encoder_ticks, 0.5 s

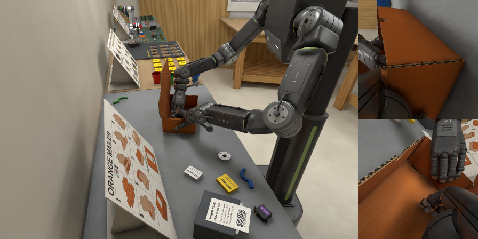R joints 32 15 -46 71 62 -61 -55, 497 -18 814, 1 0 -100, 16 99 0, 81, tips 12 -11 103, 18 89 104, 4 89 105, -11 90 102, -24 88 86. L joints 26 40 -59 92 46 -22 -61, 516 119 830, 69 3 -72, -2 100 3, 4, tips 10 -31 102, 17 -47 102, 3 -48 103, -10 -50 101, -23 -51 92. Torso joints 821. Base. Camera 497 975 1463, 1 -82 -57, -100 -1 -1
2410,2219,1529,2852,2750,1354,1420,81,12,-11,103,18,89,104,4,89,105,-11,90,102,-24,88,86,2345,2504,1372,3096,2571,1794,1349,4,10,-31,102,17,-47,102,3,-48,103,-10,-50,101,-23,-51,92,821,0,0,2048

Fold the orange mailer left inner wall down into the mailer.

2420,2207,1516,2820,2733,1347,1426,81,13,-10,104,18,88,105,3,86,108,-11,89,102,-23,88,85,2267,2429,1471,3105,2354,1685,1447,0,16,-59,88,17,-39,99,3,-44,102,-10,-48,101,-23,-51,92,819,0,0,2048
